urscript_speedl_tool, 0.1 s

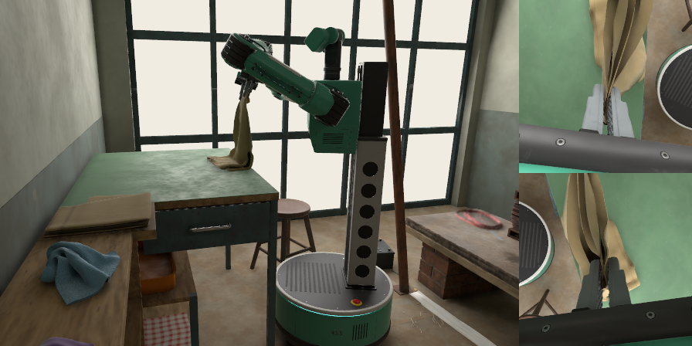R -83 102 1893, -21 83 -52, -94 -31 -11, 8. L -59 81 1755, -33 93 15, 94 32 9, 6. Base. Camera 1225, 0 25 97, 100 -1 0

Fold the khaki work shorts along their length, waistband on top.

speedl(in_tool([0.022, -0.033, 0.044, 0.15, -0.15, -0.10]), a=5) # right
rq_move(242) # right
speedl(in_tool([-0.051, 0.056, 0.031, -0.01, 0.09, -0.19]), a=5) # left
rq_move(247) # left
set_base([0.000, 0.000, 0.00])
